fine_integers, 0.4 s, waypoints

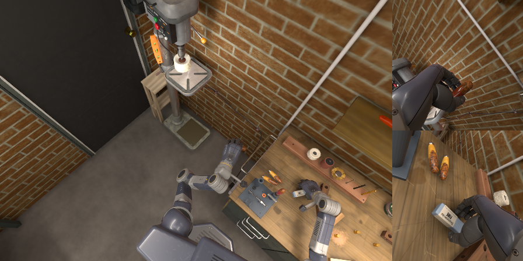R 641 -198 23, 13 -17 -98, 57 82 -7, 45, tips 16 17 124, 21 76 125, 4 76 125, -12 75 122, -28 77 110. L 536 213 259, 69 16 -71, -69 -16 -70, 17, tips 15 -30 124, 20 -62 126, 3 -61 126, -14 -60 121, -28 -56 109. Base. Camera 95 106 1295, 33 28 -90, 63 -78 -1
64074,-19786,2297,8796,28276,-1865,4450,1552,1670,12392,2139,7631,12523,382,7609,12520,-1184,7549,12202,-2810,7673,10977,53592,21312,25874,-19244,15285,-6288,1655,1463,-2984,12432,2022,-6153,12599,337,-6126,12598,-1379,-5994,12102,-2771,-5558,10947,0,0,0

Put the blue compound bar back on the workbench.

64088,-19782,2519,8844,28300,-1826,4747,1560,1534,12357,2126,7684,12517,385,7842,12493,-1285,7834,12195,-2782,7952,10879,53591,21272,25891,-19245,15288,-6283,195,1739,-6278,11033,2000,-4276,11911,462,-5123,12176,-1331,-5566,11935,-2772,-5650,10949,-2,-6,-6
